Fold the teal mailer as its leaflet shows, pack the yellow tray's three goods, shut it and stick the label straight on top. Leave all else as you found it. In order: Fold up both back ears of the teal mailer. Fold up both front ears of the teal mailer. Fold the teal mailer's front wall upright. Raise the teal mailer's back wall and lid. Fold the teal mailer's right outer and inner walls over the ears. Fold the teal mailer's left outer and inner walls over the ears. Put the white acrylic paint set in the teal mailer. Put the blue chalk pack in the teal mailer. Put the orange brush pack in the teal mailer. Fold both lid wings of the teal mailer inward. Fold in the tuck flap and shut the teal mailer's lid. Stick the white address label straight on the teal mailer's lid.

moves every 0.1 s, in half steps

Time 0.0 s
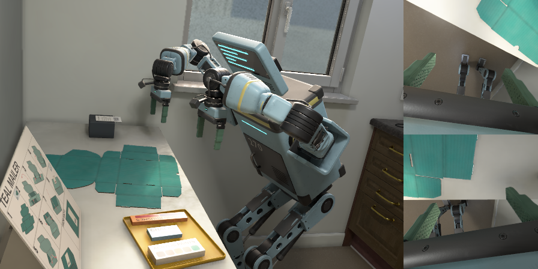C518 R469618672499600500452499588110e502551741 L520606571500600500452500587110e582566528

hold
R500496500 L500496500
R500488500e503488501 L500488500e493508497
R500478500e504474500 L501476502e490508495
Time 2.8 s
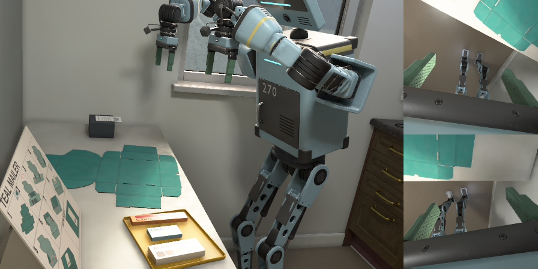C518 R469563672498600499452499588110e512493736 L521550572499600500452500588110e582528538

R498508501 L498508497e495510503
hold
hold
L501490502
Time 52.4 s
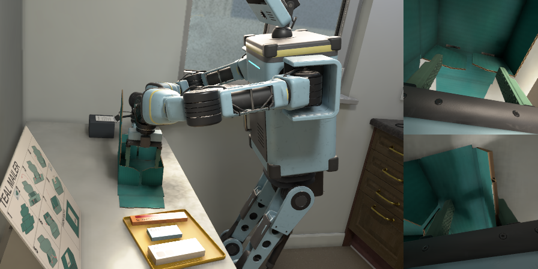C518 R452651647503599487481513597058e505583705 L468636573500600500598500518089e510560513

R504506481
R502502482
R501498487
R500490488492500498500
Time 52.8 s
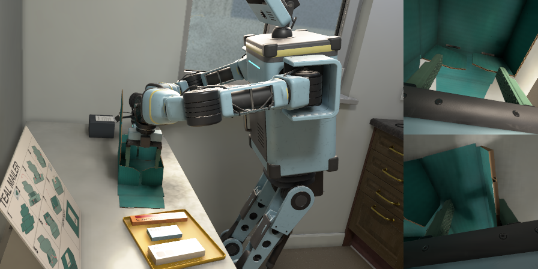C518 R452652645502599489482511598059e505583704 L468636573500600499598500518089e510560513

R501478490484500498500
R501464487475500495500
R502454484468498495500
R502450482465498494500
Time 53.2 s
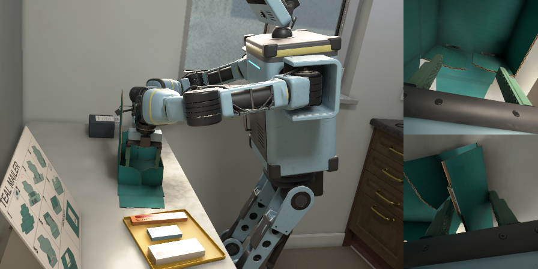C518 R452645644505597475482526595059e507582708 L468636573500600499598500518089e510560513

R502454482465500494513
R500474496471500495500
R495500515478500495500
R492532522483500496500
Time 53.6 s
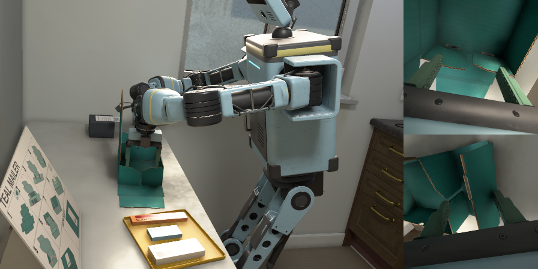C518 R452640645509588454483547587072e510583713 L468636573500600500598500518089e510560513

R493552519489500498500e509516499
R497540509
R497514502
hold
hold
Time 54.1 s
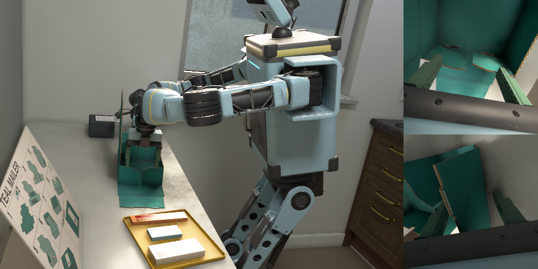C518 R452647646509587451483550585072e511585712 L468636573500600500598500518089e510560513

R501502480495506508500
R504498462491512515526
R506474461490516521500
R503452465487516525500
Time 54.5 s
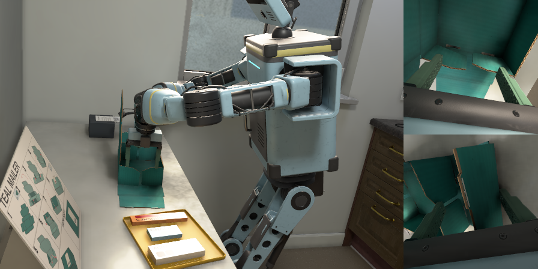C518 R453644641496585447485552584097e515587716 L468636573500600500598500518089e510560513

R502442463483518525500
R505446456479518523500
R504452455479518523500
R504462459479520523500
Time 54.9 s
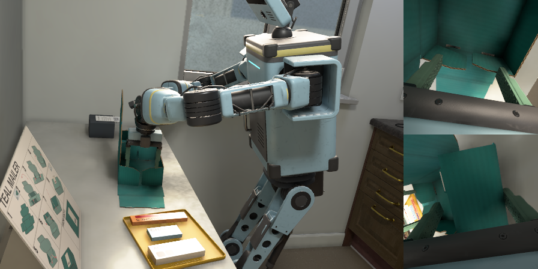C518 R453634633476576440485558580098e520588722 L468636573500600499598500518089e510560513

R504472462480520520500
R503482467481518519488
R501494483489512512500
R499506498495504503467
